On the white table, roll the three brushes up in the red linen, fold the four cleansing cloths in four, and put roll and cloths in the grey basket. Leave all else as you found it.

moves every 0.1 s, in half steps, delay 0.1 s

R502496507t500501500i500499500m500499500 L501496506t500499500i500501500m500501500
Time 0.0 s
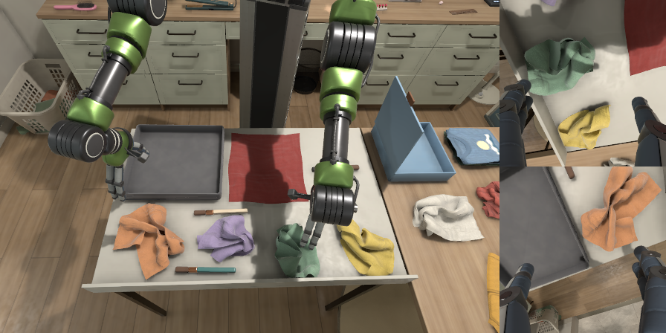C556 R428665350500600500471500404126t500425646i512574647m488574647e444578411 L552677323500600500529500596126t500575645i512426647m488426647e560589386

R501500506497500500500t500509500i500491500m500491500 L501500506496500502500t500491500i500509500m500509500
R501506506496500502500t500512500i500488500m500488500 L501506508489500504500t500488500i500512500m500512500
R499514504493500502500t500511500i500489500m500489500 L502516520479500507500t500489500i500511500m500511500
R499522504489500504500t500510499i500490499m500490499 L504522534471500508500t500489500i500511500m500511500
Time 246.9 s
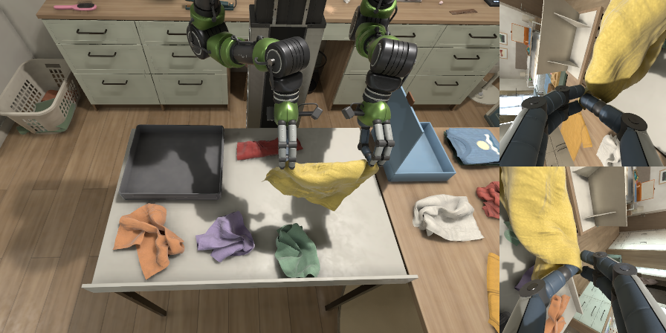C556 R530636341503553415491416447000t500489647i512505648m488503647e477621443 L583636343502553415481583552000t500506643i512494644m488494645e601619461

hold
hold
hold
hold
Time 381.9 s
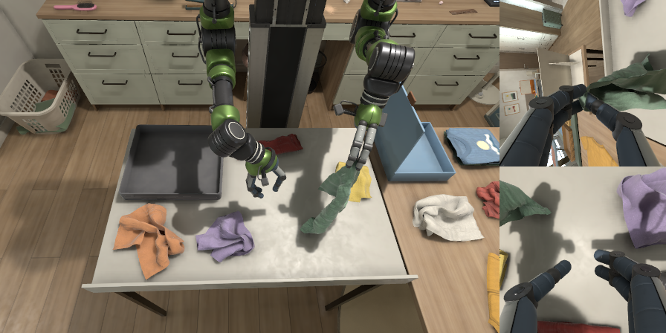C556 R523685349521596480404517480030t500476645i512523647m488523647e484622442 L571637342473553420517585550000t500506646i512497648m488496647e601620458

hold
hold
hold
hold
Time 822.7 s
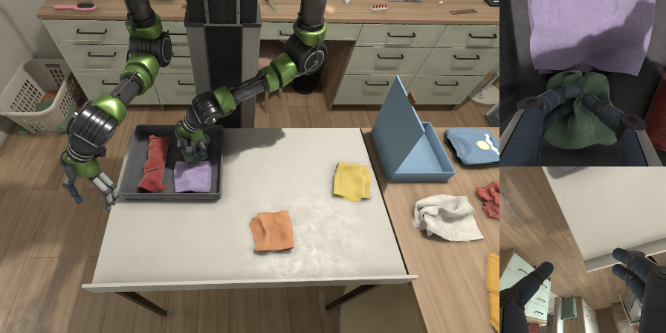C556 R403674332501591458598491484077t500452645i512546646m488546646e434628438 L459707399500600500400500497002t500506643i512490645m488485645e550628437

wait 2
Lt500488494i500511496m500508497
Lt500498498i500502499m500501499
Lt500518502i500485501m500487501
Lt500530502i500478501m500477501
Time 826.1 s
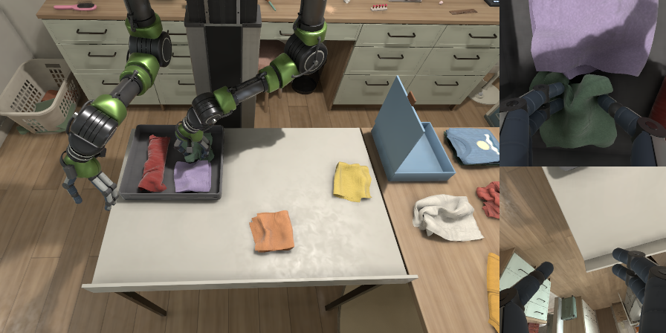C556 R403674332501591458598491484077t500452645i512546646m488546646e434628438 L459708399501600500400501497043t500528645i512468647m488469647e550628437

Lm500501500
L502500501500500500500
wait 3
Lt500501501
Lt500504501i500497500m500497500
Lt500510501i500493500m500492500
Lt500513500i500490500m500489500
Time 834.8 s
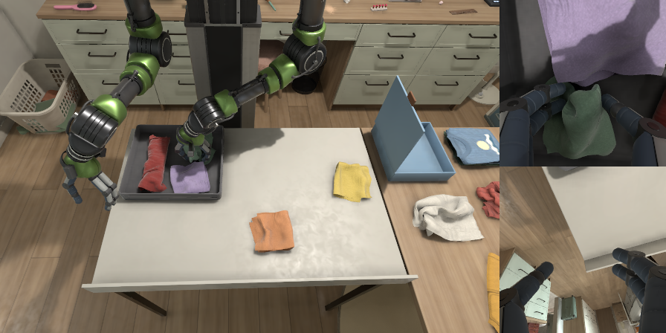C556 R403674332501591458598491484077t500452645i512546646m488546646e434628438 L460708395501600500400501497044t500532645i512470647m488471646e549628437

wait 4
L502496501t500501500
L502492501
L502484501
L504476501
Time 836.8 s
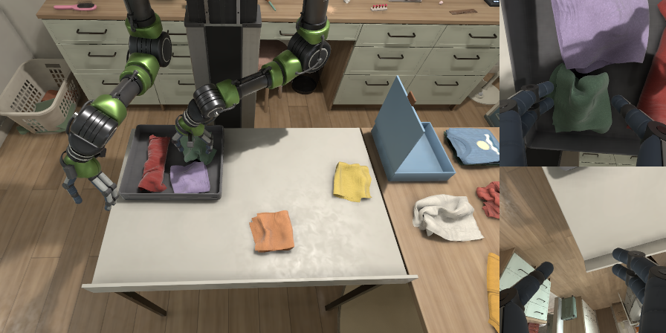C556 R403674332501591458598491484077t500452645i512546646m488546646e434628438 L461698397500600501400500497077t500548645i512454647m488453646e553628439

hold
L500496513t500496500i500504500m500505500
L500494523t500488500i500512500m500512500
L499494540t500488500m500512500
L497494552499500502500t500488500i500512500m500512500
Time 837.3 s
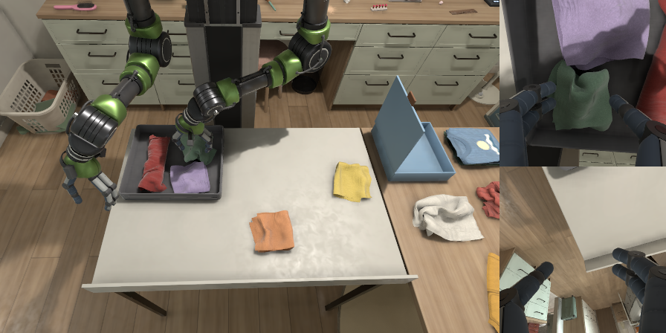C556 R403674332501591458598491484077t500452645i512546646m488546646e434628438 L461697398500600500400500497064t500541646i512460647m488460646e553628439

L496496560t500496500i500503500m500504500
L496500563t500497500i500503500m500502500
L497508562t500495499i500504499m500503499
L495514557t500489498i500508499m500508499
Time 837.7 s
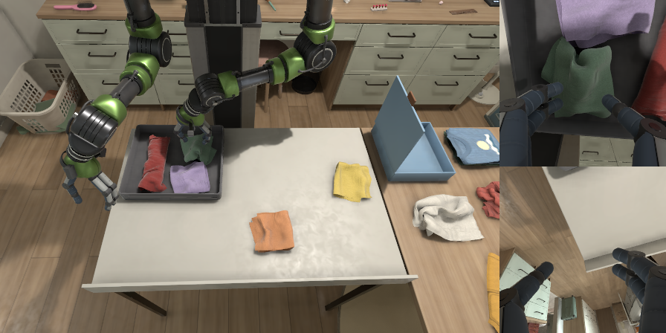C556 R403674332501591458598491484077t500452645i512546646m488546646e434628438 L460697409499600500400499497049t500533645i512467647m488467646e558627439

L496522550t500498500i500502500m500502500
L498528542500500500500t500502501
L499530527t500505501
L500524516
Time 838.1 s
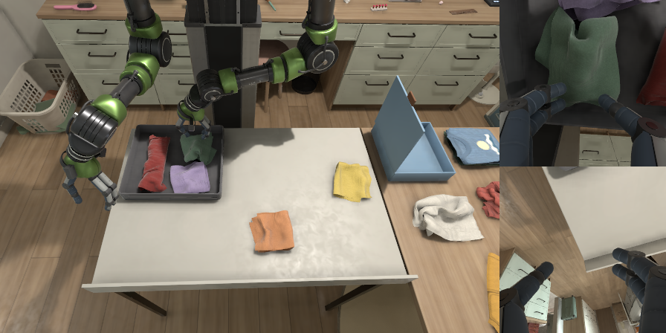C556 R403674332501591458598491484077t500452645i512546646m488546646e434628438 L460701416500600500400500497044t500531645i512470646m488470646e559627438

L501516506i500499500
hold
hold
hold
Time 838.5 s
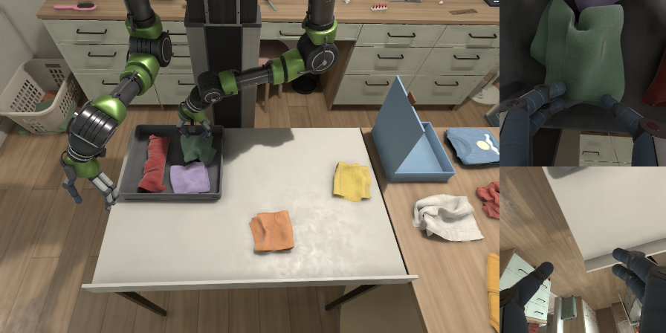C556 R403674332501591458598491484077t500452645i512546646m488546646e434628438 L460703416499600500400499497045t500532645i512469647m488470646e559627437

hold
L501510498
L500518497
L500518497
hold
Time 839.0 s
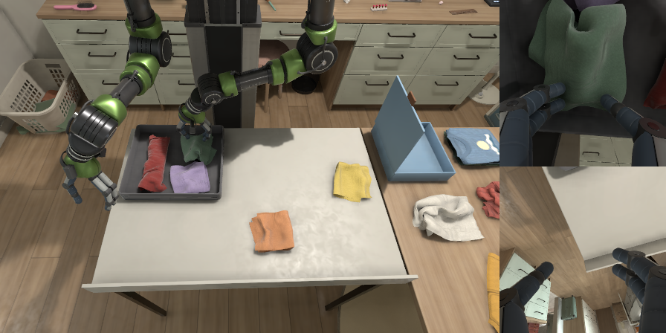C556 R403674332501591458598491484077t500452645i512546646m488546646e434628438 L460705416499600500400499497045t500532645i512469647m488470646e559627437

hold
L502500501
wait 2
L502504501
L502510501500500497500
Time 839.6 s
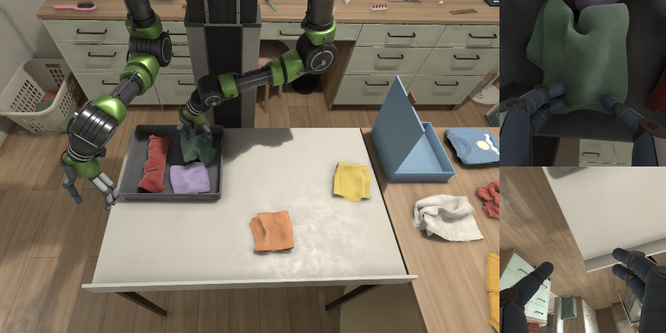C556 R403674332501591458598491484077t500452645i512546646m488546646e434628438 L460706416499600500400499497045t500532645i512469646m488470646e558627437

L500518500
L500522500
L500522500
L502518501
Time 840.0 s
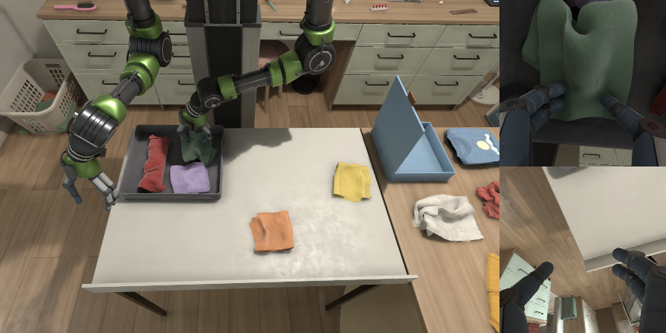C556 R403674332501591458598491484077t500452645i512546646m488546646e434628438 L460708416501600500400501497045t500532645i512469646m488469646e557627437

L503512502
L503508502m500500501
L504506501i500501501
hold
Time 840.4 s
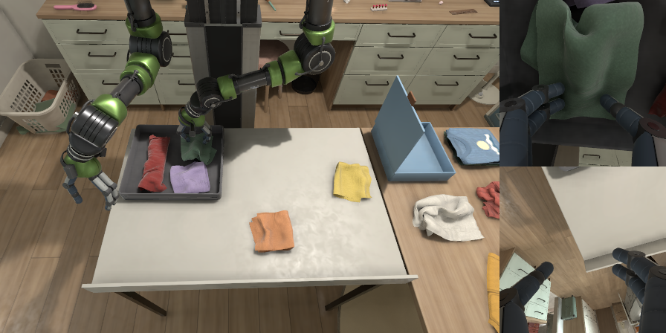C556 R403674332501591458598491484077t500452645i512546646m488546646e434628438 L459708416501600500400501497045t500531645i512469646m488469646e557627437

Lt500502501
hold
Li500501502
hold
Lt500496500i500504501m500504500
L502506501t500495500i500506500m500505500
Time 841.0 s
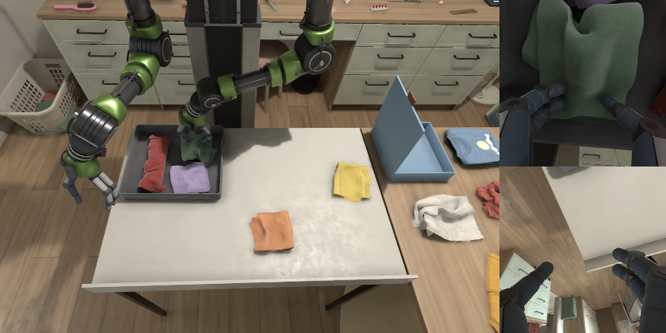C556 R403674332501591458598491484077t500452645i512546646m488546646e434628438 L460708416501600500400501497045t500532646i512470647m488470647e557627437

Lt500495500m500505500
L502504501t500495500i500506500m500505500
Lt500495500i500505500m500505500
Lt500495500i500505500m500505500
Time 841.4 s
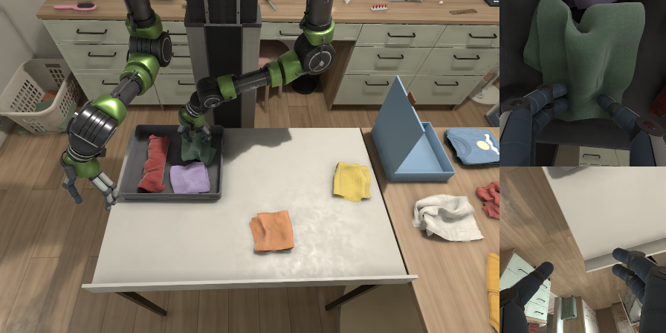C556 R403674332501591458598491484077t500452645i512546646m488546646e434628438 L460708415501600500400501497034t500526646i512474647m488476647e557627437

Lt500495500i500505500m500505500
Lt500494500i500505500m500505500
L502506501t500494500i500505500m500505500
Lt500494500i500505500m500505500
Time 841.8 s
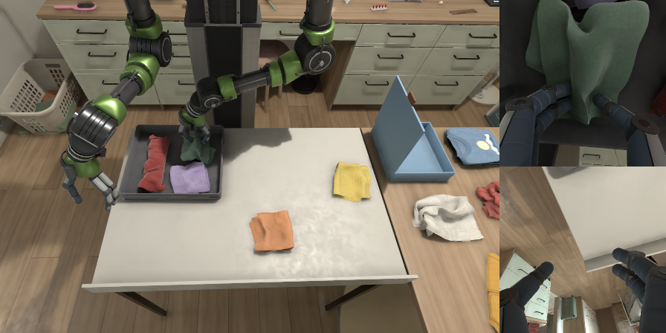C556 R403674332501591458598491484077t500452645i512546646m488546646e434628438 L460708415501600500400501497025t500521646i512478646m488480647e557627437

Lt500494500i500505500m500505500
Lt500494500i500505500m500505500
L503504502t500494500i500505500m500505500
Lt500494500i500505500m500506500
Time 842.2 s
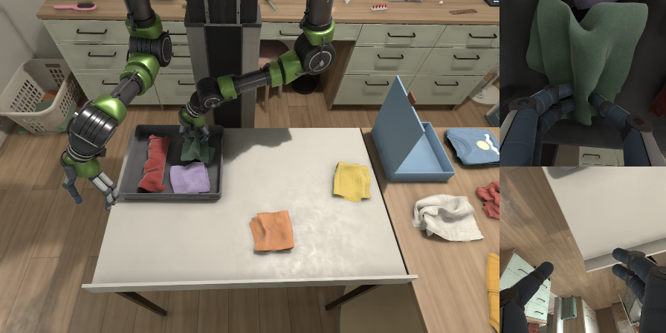C556 R403674332501591458598491484077t500452645i512546646m488546646e434628438 L459708415501600500400501497016t500516646i512481647m488484647e557627437

L503506502i500505500m500506500
Lt500499499i500506500m500507499
L503506502i500506500m500507499
Li500506500m500507499
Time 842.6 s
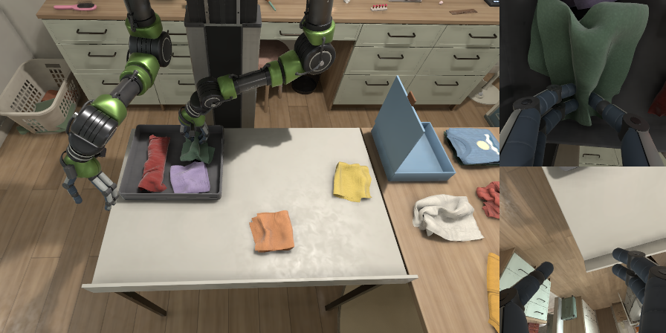C556 R403674332501591458598491484077t500452645i512546646m488546646e434628438 L460708416501600500400501497010t500514646i512485647m488489647e557627437

L502504501i500501499m500507499
Lm500507499
Lm500507499
Lt500495498i500503499m500504498
Lt500489496i500508498m500508496
Lt500484493i500512496m500512494
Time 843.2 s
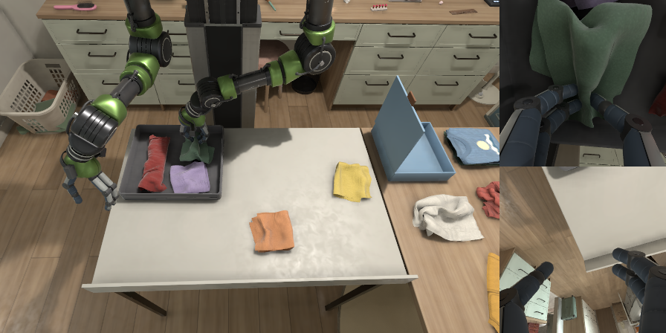C556 R403674332501591458598491484077t500452645i512546646m488546646e434628438 L460708416501600500400501497008t500515646i512487646m488493647e557627437

Lt500485493m500512494
L503504502i500509497
hold
L503506502
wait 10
L502490501
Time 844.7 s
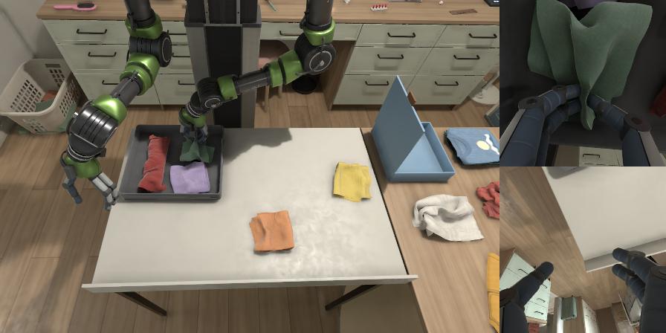C556 R403674332501591458598491484077t500452645i512546646m488546646e434628438 L460708415500600500400500497003t500512644i512490645m488493646e557627437

L502478501
L503458500
L502442497502500501500
L502430497
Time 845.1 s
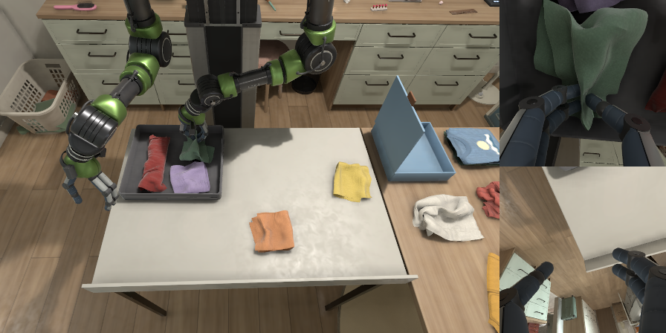C556 R403674332501591458598491484077t500452645i512546646m488546646e434628438 L460704415501600500400501497002t500511644i512491645m488493646e558627437

L502426494
L505426491
L503426487
L504428482500502500500
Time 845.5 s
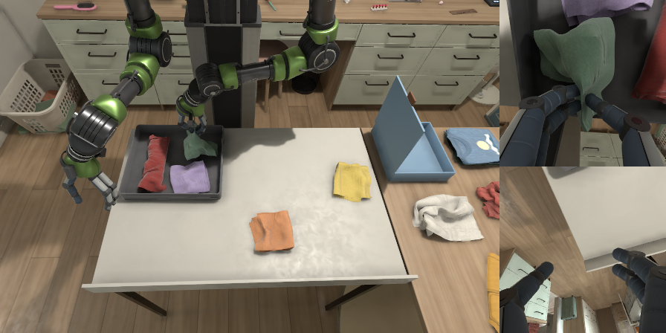C556 R403674332501591458598491484077t500452645i512546646m488546646e434628438 L460691414500600501400500497002t500511644i512491646m488493646e560627439

L502430478500504500500
L504436475
L503442474498504499500
L503454480
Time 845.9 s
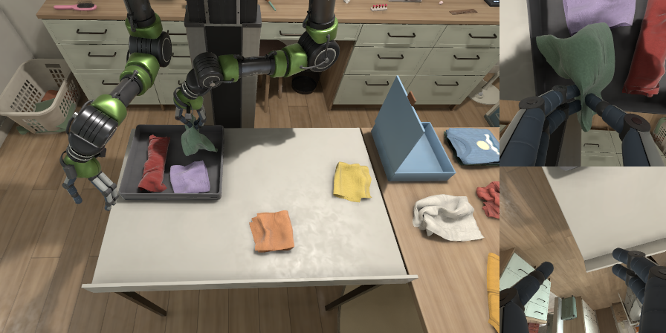C556 R403674332501591458598491484077t500452645i512546646m488546646e434628438 L461680410500600501400500499002t500511644i512491646m488493646e559627439

L502464484
L502480491500502500500
hold
hold
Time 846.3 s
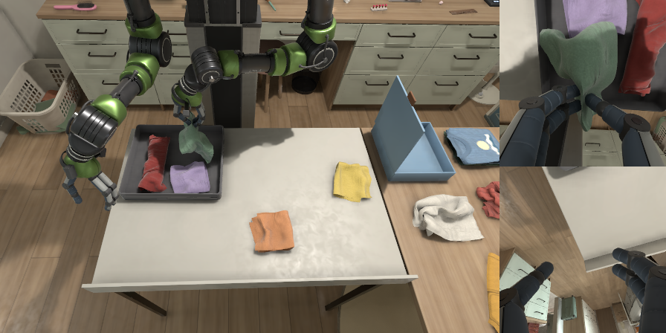C556 R403674332501591458598491484077t500452645i512546646m488546646e434628438 L461676407500600500400500500002t500511644i512491646m488493646e558627440

hold
hold
hold
hold
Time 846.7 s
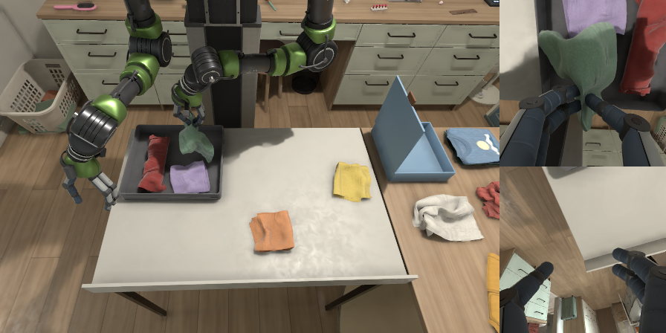C556 R403674332501591458598491484077t500452645i512546646m488546646e434628438 L461676407500600500400500500002t500511644i512491646m488493646e558627440

hold
hold
hold
hold
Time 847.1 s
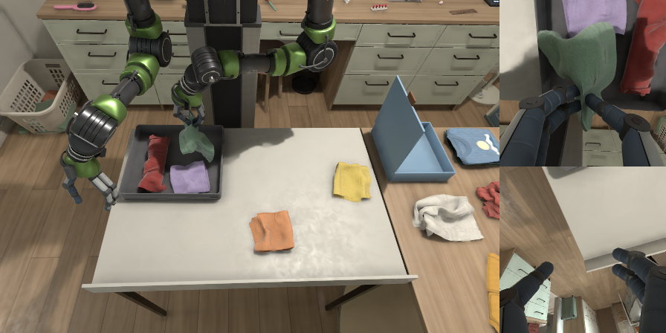C556 R403674332501591458598491484077t500452645i512546646m488546646e434628438 L461676407500600500400500501002t500511644i512491646m488493646e558627440

hold
hold
hold
hold
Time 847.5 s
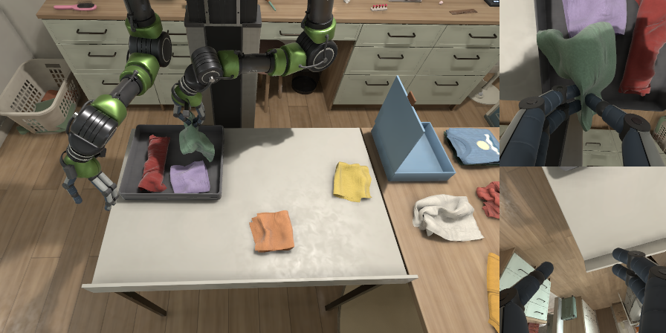C556 R403674332501591458598491484077t500452645i512546646m488546646e434628438 L461676407500600500400500501002t500511644i512491646m488493646e558627440

hold
hold
hold
hold
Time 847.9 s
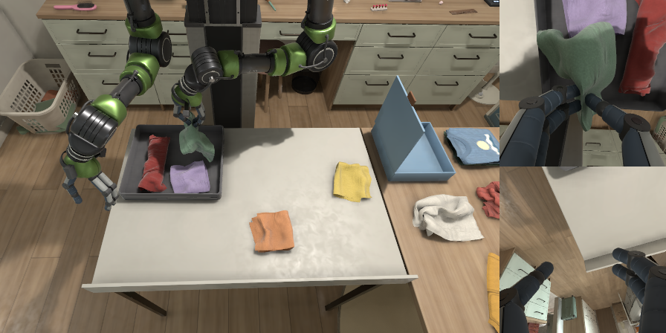C556 R403674332501591458598491484077t500452645i512546646m488546646e434628438 L461676407500600500400500501002t500511644i512491646m488493646e558627440

hold
hold
hold
hold
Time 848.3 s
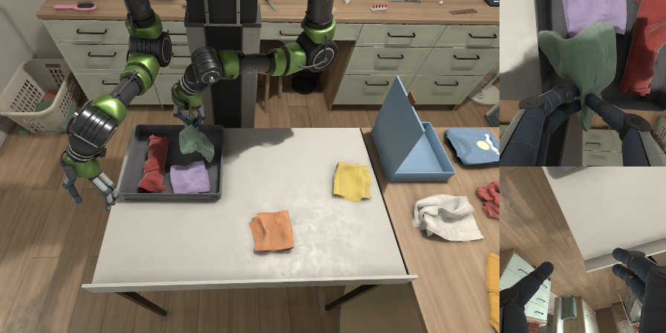C556 R403674332501591458598491484077t500452645i512546646m488546646e434628438 L461676407500600500400500500002t500511644i512491646m488493646e558627440

hold
hold
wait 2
L502480497
L503460492500502500500
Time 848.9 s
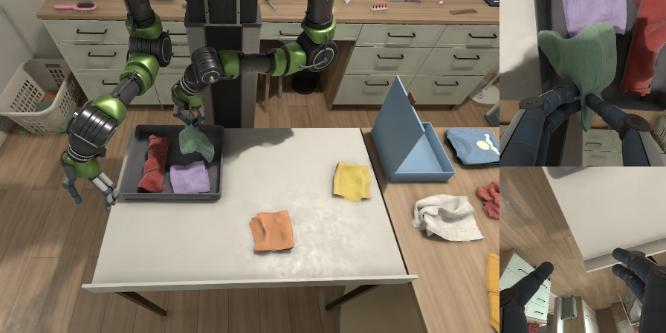C556 R403674332501591458598491484077t500452645i512546646m488546646e434628438 L461676407500600500400500501002t500511644i512491646m488493646e558627440

L508434486
L518420481498504499500
L541428477
L568446475
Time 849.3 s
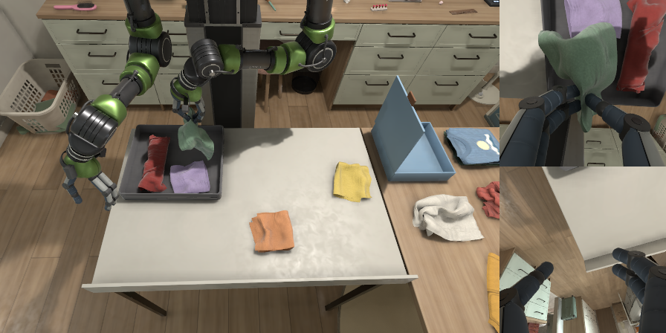C556 R403674332501591458598491484077t500452645i512546646m488546646e434628438 L463666405500600500400500502002t500511644i512491646m488493646e557627440

L590470480500500500500
L602482487500498500500
L606490492
L608494496
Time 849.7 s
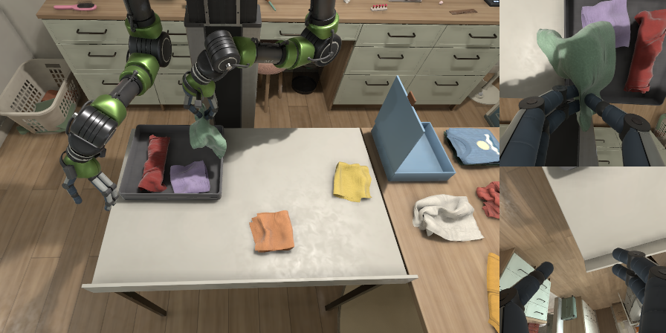C556 R403674332502591458598491484077t500452645i512546646m488546646e434628438 L474660401500600500400500502002t500511644i512491646m488493646e563625446

L607498501498498499500
L606502505498496499500
L605506509496494499500
L605510512
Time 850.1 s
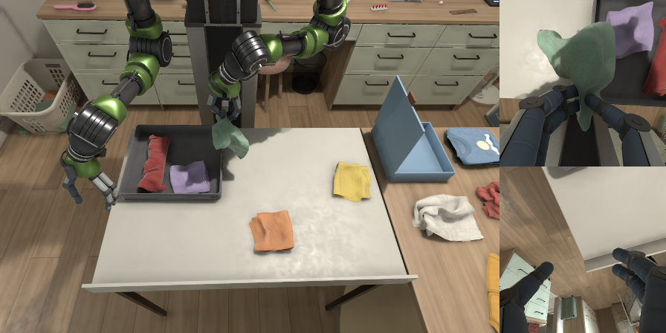C556 R403674332501591458598491484077t500452645i512546646m488546646e434628438 L494660401500600500400500500002t500511644i512491646m488493646e571619464

L604514514496496499500
L604518517496496499500
L600524518
L596532520
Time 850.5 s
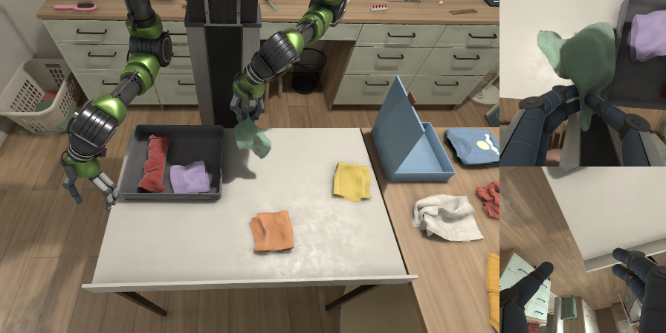C556 R403674332501591458598491484077t500452645i512546646m488546646e434628438 L509662403500600498400500498002t500511644i512491646m488493646e568612480

L585540519
L573546517
L556542514498500499500
L540532511
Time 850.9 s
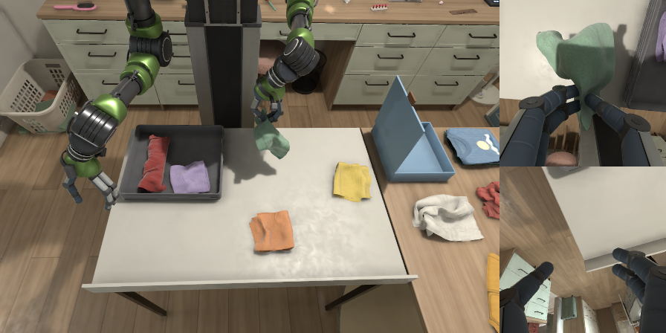C556 R403674333501591458598491484077t500452645i512546646m488546646e434628438 L525669406500600497400500497002t500511644i512491646m488493646e540606494

L523520506
hold
hold
hold
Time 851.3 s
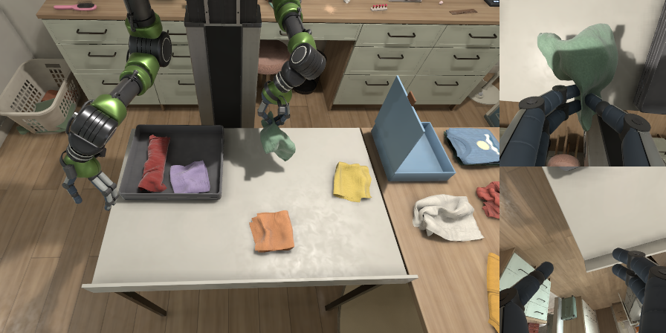C556 R403674332501591458598491484077t500452645i512546646m488546646e434628438 L529672407500600496400500498002t500511644i512491646m488493646e534606494

hold
hold
hold
hold
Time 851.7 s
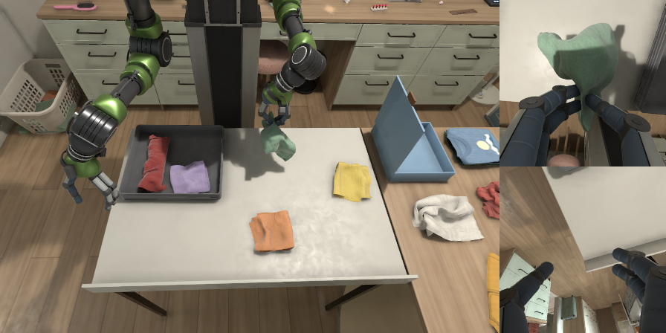C556 R403674333501591458598491484077t500452645i512546646m488546646e434628438 L529672407500600496400500497002t500511644i512491646m488493646e534606494

L502508507
L504520511
L504538514503500500500
L504550514
